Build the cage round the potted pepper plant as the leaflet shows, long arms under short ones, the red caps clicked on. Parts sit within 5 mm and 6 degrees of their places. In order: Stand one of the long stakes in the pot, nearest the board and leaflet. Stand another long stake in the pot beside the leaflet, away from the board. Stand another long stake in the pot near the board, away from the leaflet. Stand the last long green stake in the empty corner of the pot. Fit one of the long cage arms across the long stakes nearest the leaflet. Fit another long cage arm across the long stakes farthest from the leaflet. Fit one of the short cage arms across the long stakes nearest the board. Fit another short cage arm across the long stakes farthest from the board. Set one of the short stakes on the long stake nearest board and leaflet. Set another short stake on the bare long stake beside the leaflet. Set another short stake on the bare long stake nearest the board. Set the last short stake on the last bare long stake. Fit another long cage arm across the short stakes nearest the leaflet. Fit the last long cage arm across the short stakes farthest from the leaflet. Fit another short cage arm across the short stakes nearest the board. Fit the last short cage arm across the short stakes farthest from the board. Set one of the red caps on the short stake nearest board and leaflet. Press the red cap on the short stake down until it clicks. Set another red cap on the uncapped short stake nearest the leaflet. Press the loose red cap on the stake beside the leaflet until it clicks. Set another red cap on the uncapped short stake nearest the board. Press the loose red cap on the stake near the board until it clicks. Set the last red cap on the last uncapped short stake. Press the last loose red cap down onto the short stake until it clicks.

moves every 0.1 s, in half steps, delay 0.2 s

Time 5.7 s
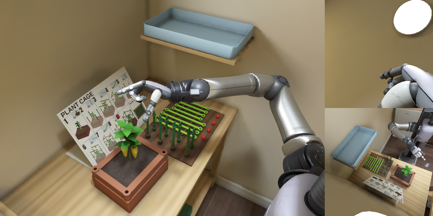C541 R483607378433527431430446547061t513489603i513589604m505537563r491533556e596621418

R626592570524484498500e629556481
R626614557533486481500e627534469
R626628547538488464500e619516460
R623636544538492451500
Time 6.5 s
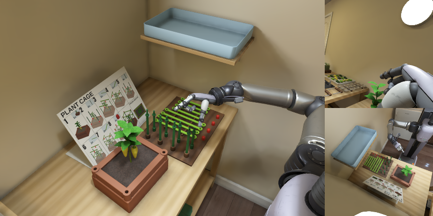C541 R528644401454561435413455520061t513489603i513589604m505537563r491533556e640637408

R603586538528508439500
R589566533523508446500e529416463
R572550529519508456500
R554534518514506466500
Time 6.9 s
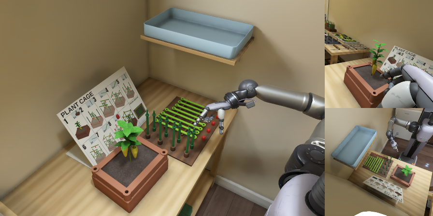C541 R547660408477582448403485520061t513489603i513589604m505537563r491533556e648635401

R534522511511502476500
R514508504506500488500
R504502502
hold
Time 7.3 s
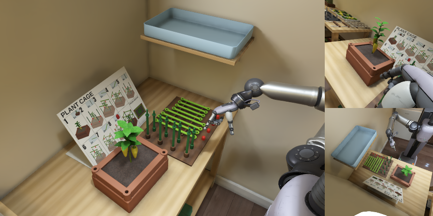C541 R555665411489588454402499522061t513489603i513589604m505537563r491533556e650625398

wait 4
R497500497
hold
R497498497
hold
hold
hold
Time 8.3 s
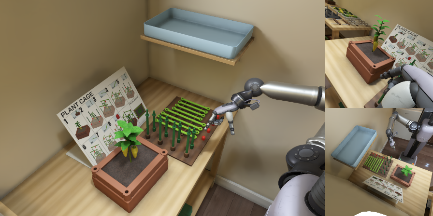C541 R555665411490588454402500522061t513489603i513589604m505537563r491533556e650624398

B502500500
B512500500
B528500500
B543500500
B552500501
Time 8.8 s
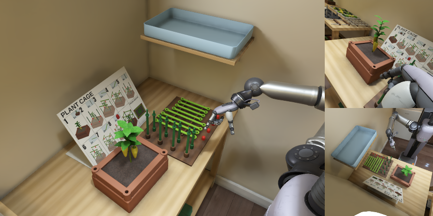C541 R554664412489588454402499522061t513489603i513589604m505537563r491533556e646624400

B553500501
B547500500
B533500500
B515500500
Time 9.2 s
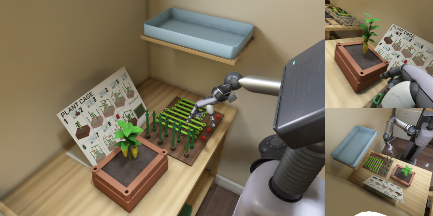C541 R534665424490588454402500521061t513489603i513589604m505537563r491533556e628624411

hold
hold
R502498496
hold
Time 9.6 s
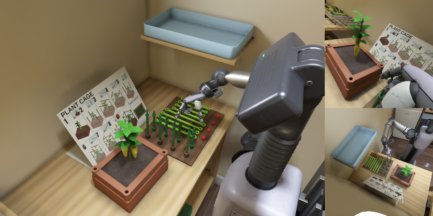C541 R529665426490588454402500521061t513489603i513589604m505537563r491533556e625624413

hold
hold
hold
R499518498t500503501i500497501
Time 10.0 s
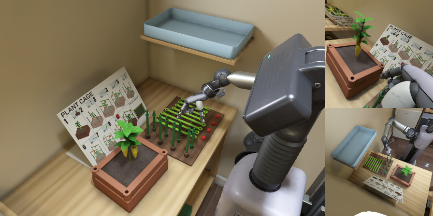C541 R529665426490588454402500521061t513489603i513589604m505537563r491533556e625624413

R498534501t500511501i500489501
R498534501t500511501
Rt500513500i500487500
R499506498t500511500i500488500
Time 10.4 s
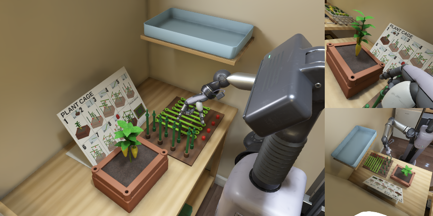C541 R529667426490588454402500521056t513492604i513585605m505537563r491533556e624625413

Rt500512500i500487500
Rt500507500i500494500
Rt501522497i501480497m500500498r500501498
Rt500503500i500497500m500500499r500501500
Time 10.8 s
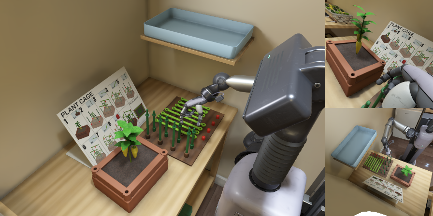C541 R529670426490588454402500521033t513507605i513569605m505537563r491533556e624625413

Rt500502500
Ri499507501m500500501r500500501
hold
Rt500499500
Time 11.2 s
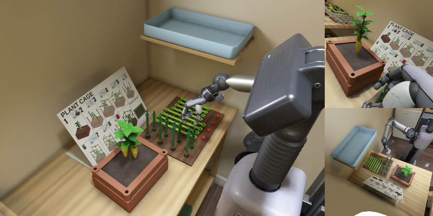C541 R529670426490588454402500521020t513517604i513562605m505537562r491534555e624625413

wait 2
R497544500t500505500i500496500
R497584500
R499602498i500496500
R500586500t500504500i500496500
